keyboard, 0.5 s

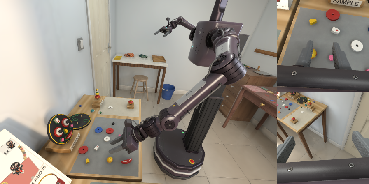R 224 78 1385, -68 47 -56, -64 -2 76, 110. L -74 505 388, -80 60 -5, -7 0 100, 36. Base. Camera 566, 4 47 88, 100 -9 0

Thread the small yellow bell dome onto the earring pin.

L> a4 f14 s22 q1
